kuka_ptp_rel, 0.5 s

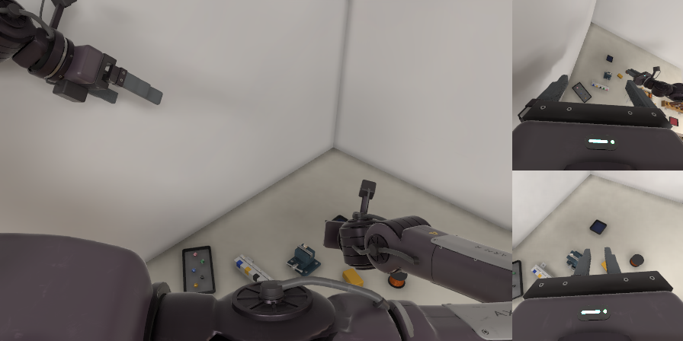R joints 62 92 -91 118 -13 -33 -76, 521 -422 161, 76 -15 -64, -20 -98 -2, 26. L joints 146 29 -127 106 -24 19 -27, 550 -33 466, 45 -58 -68, -60 -76 26, 110. Torso joints 775. Camera -83 -211 763, 81 -3 -59, -5 -100 -2

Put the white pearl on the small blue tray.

R: PTP_REL {A1 -2.20, A2 -5.24, A3 -1.27, A4 -4.01, A5 3.51, A6 -2.46, A7 -1.16}
L: PTP_REL {A1 0.04, A2 0.00, A3 0.03, A4 0.06, A5 -0.03, A6 -0.03, A7 0.04}
